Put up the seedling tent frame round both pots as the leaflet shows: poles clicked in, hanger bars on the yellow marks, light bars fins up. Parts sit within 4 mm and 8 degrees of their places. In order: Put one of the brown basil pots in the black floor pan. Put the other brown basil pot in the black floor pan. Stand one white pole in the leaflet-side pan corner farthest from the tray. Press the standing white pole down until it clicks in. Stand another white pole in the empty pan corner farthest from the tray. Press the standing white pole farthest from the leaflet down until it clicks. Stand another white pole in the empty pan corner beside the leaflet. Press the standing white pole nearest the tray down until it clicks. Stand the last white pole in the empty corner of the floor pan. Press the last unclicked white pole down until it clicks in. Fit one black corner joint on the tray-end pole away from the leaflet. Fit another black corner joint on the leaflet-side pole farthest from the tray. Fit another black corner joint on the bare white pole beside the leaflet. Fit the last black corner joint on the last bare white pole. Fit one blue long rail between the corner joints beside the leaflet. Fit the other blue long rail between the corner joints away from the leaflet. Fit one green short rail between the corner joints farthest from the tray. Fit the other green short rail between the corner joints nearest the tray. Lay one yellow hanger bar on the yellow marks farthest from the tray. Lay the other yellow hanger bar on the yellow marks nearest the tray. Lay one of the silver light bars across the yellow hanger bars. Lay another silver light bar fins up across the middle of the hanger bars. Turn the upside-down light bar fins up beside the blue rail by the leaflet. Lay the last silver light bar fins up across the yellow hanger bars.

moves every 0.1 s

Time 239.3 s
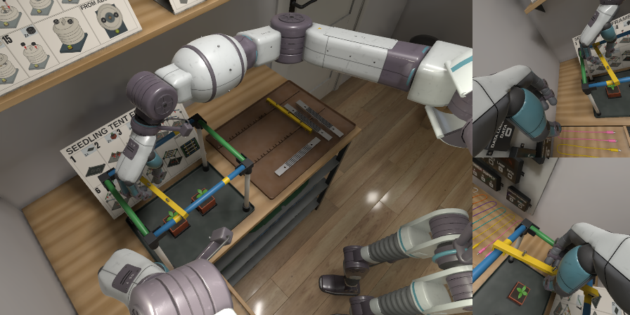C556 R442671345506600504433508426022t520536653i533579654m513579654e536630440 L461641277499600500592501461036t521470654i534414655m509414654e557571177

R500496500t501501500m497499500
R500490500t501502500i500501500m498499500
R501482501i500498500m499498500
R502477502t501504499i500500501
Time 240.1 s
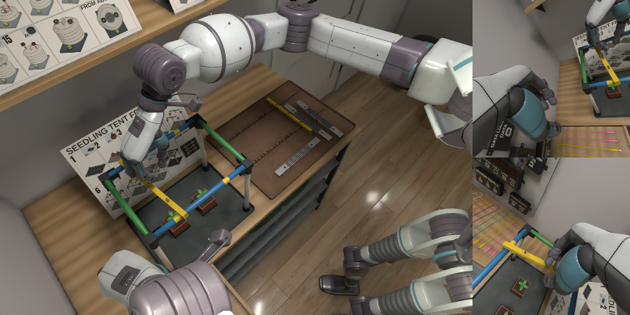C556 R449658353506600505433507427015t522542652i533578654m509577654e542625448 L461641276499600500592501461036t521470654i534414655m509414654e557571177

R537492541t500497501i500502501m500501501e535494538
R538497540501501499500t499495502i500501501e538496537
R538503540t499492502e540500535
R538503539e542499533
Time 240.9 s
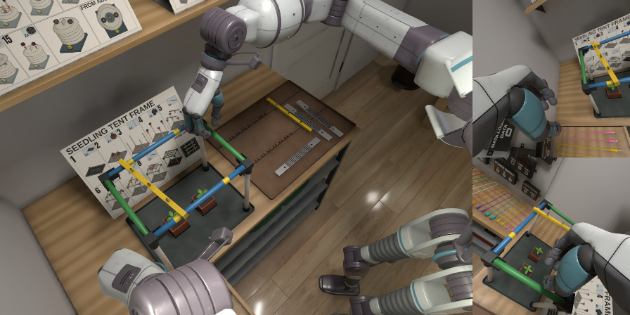C556 R479658385507600506431509428020t521538653i533578655m509578654e577623476 L461641277499600500592501461036t521470654i534414655m509414654e557571177

R537516539501501498500e549498522
R536516538
R536520537501501499500
R535520537
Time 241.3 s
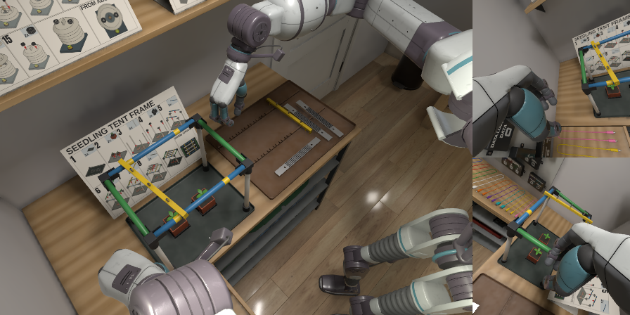C556 R496667403508599507430511430020t521538653i533578655m509578654e599622485 L461641277499600500592501461036t521470654i534414655m509414654e557571177

R534520537501501499500
R534523537
R534524536
R533525535501501499500
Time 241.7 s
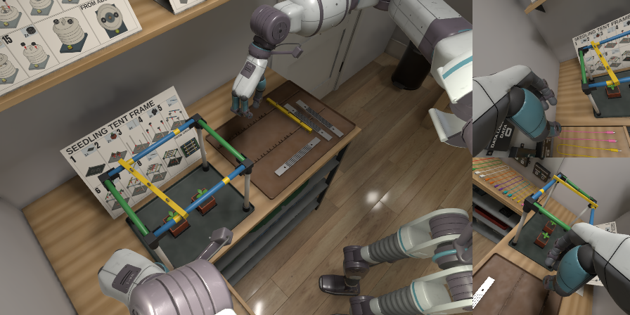C556 R511676419508599508429512430020t521538653i533578655m509578654e621618489 L461641277499600500592501461036t521470654i534414655m509414654e557571177

R533526534
R532528534501501499500
R532529534501501499500
R531530533
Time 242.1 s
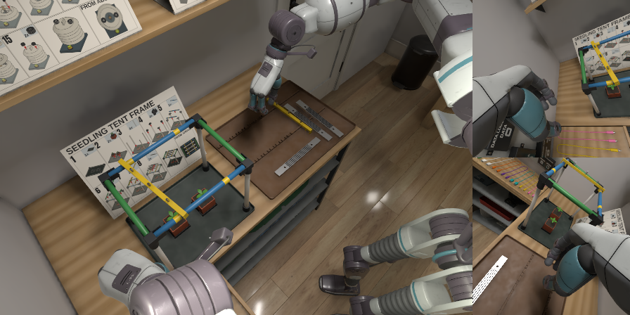C556 R524688433509599510428514432020t521538653i533578655m509578654e639612490 L461641277499600500592501461036t521470654i534414655m509414654e557571177

R530531533500501499500e532489497
R530532532501501499500e528492496
R530533531501501499500
R529535531501501499500
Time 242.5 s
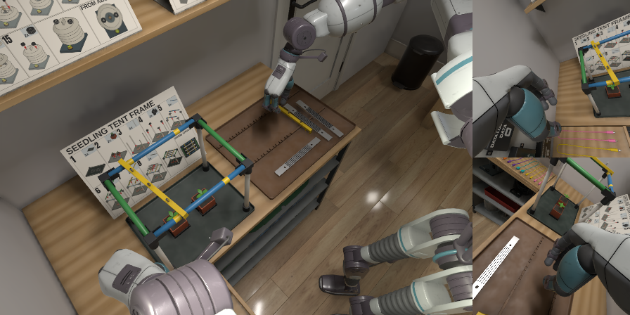C556 R537701447511599511428515433020t521538653i533578655m509578654e651607488 L461641277499600500592500461036t521470654i534414655m509414654e557572177

R528535530
R528538529501501500500
R526539528
R524540526501501499500
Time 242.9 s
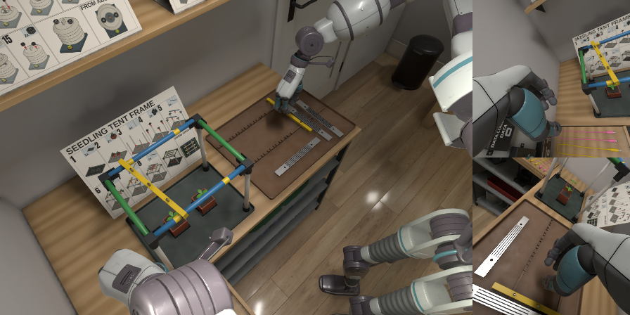C556 R549717459511599511427516434020t521538653i533578655m509578654e657604487 L461641277499600500592501461036t521470654i534414655m509414654e557572177

R521541522
R516540517
R509533510
R503523504
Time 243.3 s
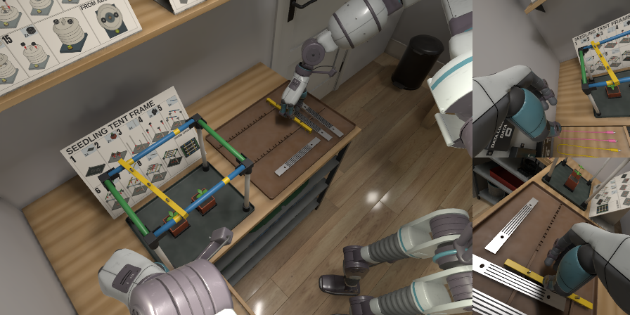C556 R556733467512599512427517434020t521538653i533578655m509578654e654606488 L461641277499600500592501461036t521470654i534414655m509414654e557572177

R501512501
R501505499
hold
hold
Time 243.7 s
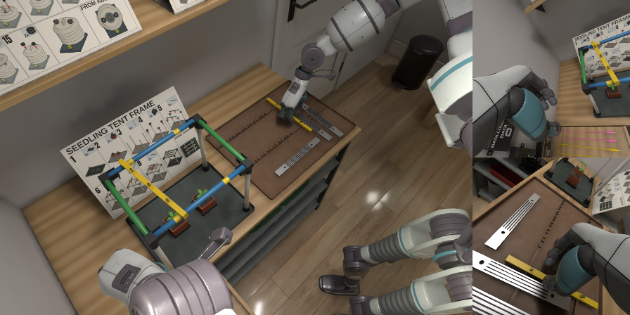C556 R556737467512599512427517434020t521538653i533578655m509578654e652607488 L461641277499600500592501461036t521470654i534414655m509414654e557572177

R499499501
R496499505500500501500t500501500i500499500m500499500
R494499509500499501500t501506499i500497499m500497499
R493500511t500501500i500499500m500499500
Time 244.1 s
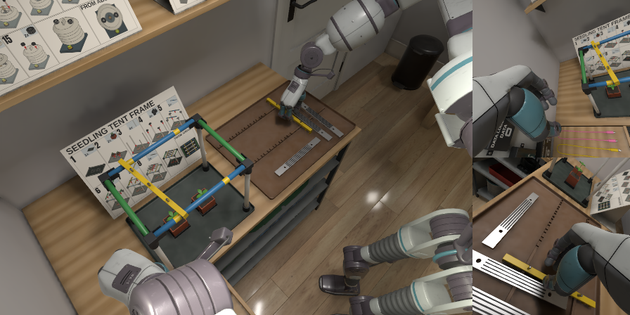C556 R555736469511599512427516434018t521539653i533577654m509577654e652607488 L461641277499600500592501461036t521470654i534414655m509414654e557572177

R493499510
R495499506
hold
hold
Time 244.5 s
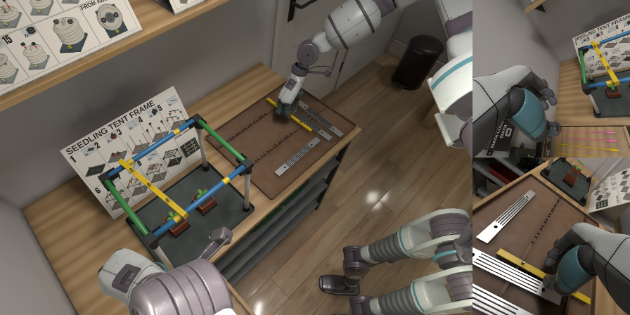C556 R553736472511599512427517434017t521539653i533577655m509577654e651608488 L461641277499600500592501461036t521470654i534414655m509414654e557572177

hold
R500505500
R500510501501500500500
R500513501
R501512501
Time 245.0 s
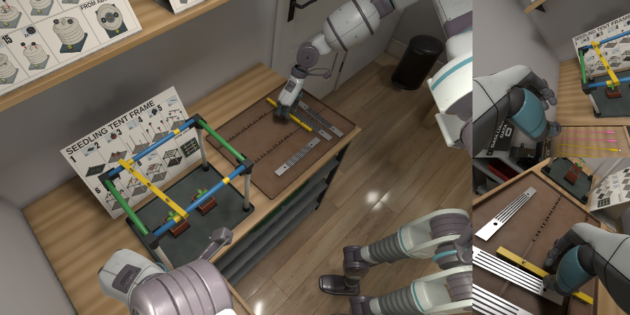C556 R553739472511599513427517434017t521539653i533577655m509577654e649609489 L461641277499600500592501461036t521470654i534414655m509414654e557572177

R504509503
R506505506
R504505503
R500507500
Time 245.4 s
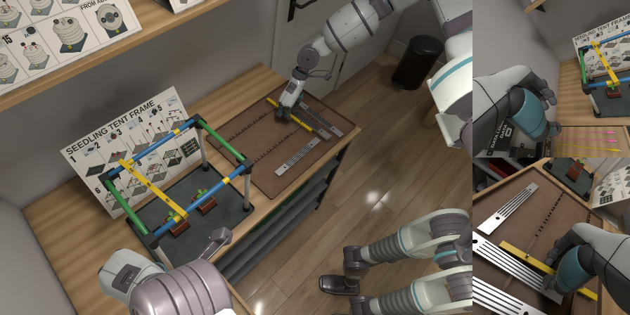C556 R554742473511599513427517434017t521539653i533577655m509577654e649609489 L461641277499600500592501461036t521470654i534414655m509414654e557572177

R499507498
Rt500503500i500497500m500497500
Rt501504500i500495500m500495500
hold
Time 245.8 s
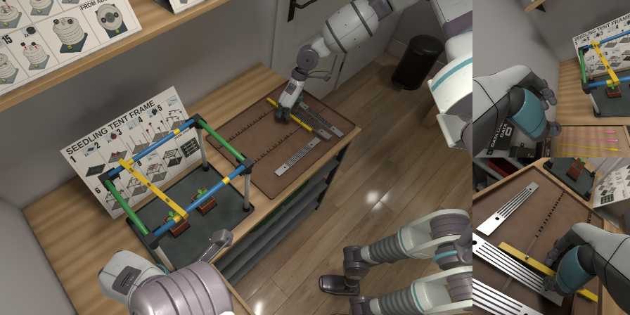C556 R554742473512598514427518434017t521538653i533575655m509575654e648610489 L461641276499600500592501461036t521470654i534414655m509414654e557572177

Rt501505500i500495500m500495500
Rt501506500i500495500m500495500
Ri500495500m500495500
Rt501503499i500499499m500499499
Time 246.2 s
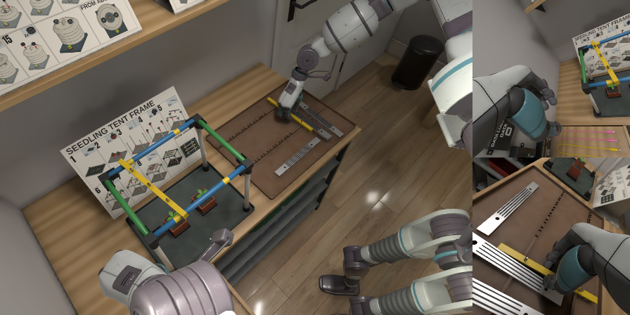C556 R554742473512598514427518434011t521539654i534570655m509570655e648610489 L461641276499600500592501461036t521470654i534414655m509414654e557572177

Rt502516495i499494497m499494496
Rt504530489i497487494m499488493
Rt505540483i497483492m498483491
hold
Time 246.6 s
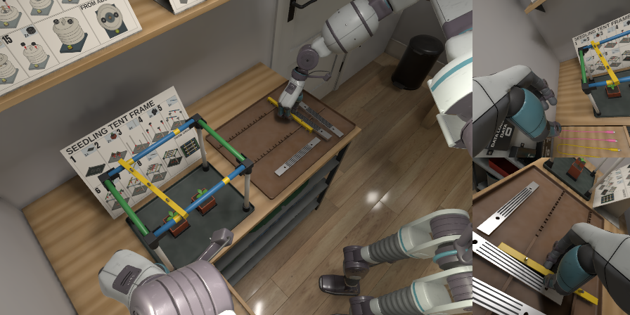C556 R554742473512598514427519434007t521540653i533568654m509568653e648610489 L461641276499600500592501461036t521470654i534414655m509414654e557572177

Ri497484493
Rt505536485i497485494m500486493
Rt504532488i497487495m500488494
Rt504527490i498489496m500490495
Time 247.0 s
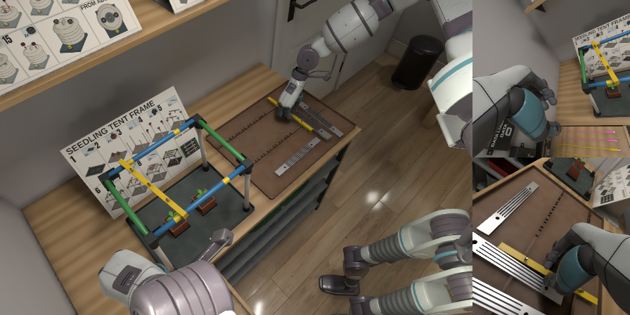C556 R554742473512598514427518434007t521541653i534568654m510568653e648610489 L461641276499600500592501461036t521470654i534414655m509414654e557572177

R500503499t503523493i497491497m498492496
R500497499t502518495i498493498m499494497
R500489499t502514496i498495498m499496498e509497499
R499480499t501508498i499497499m500498499e514496498
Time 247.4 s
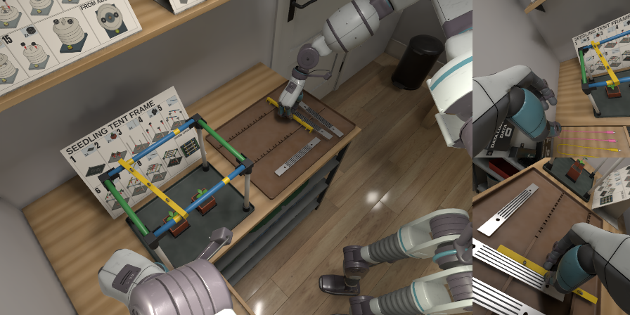C556 R554740473512598513427518434000t522547652i533566654m509568653e650609489 L461641277499600499592500461036t521470654i534414655m509414654e557572177

R498470498t500504499i500498499m500497499
R497462493m500496498
R490454488t500504500i500498500m500496499
R485453481t500505499
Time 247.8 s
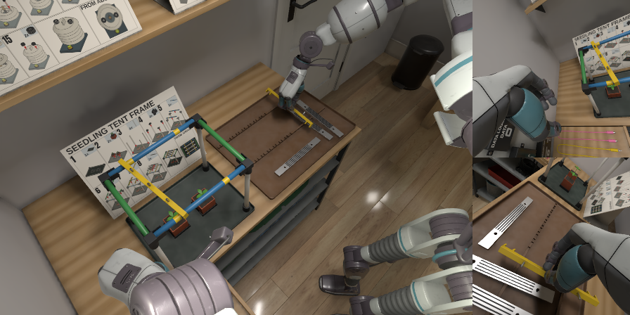C556 R552725470511599513427517434000t522548651i533565653m509567654e657605487 L461641277499600500592501461036t521470654i534414655m509414654e557571177

R481456476t500506498m500496498
R476458472t500506498i500497499m500495498
R474462469500500499500t501507498i499495499m500496499
R473465467t501508498i499495498m500496499
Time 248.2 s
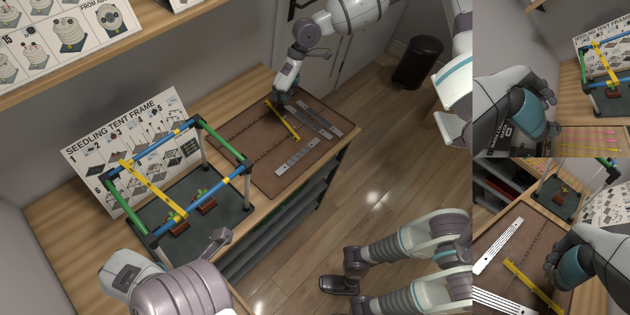C556 R543707459511598513427517434000t522551651i533564654m509564653e655604487 L461641277499600499592501461036t521470654i534414655m509414654e557571177

R478473472t499496502i501500501m500501502
R488486486500500500500t499499502i501500501
hold
R501501501t500503501
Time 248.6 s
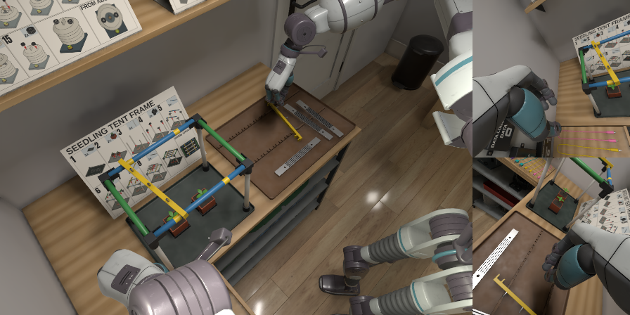C556 R537699451512598514427518434000t522549653i534565655m509564654e651606488 L461641276499600500592501461036t521470654i534414655m509414654e557571177

R501500500t501512496i498493497m499494497
R500500501t502516493i498491496m499492495 L501499501t500497500i500502500m500502500
R501503505t501508496i499498498m500498497 L503496504500501501500t500495499
R502508512500501501500t500495499i501508500m500508500 L505492509500503502500t501485496i499507498m499506498
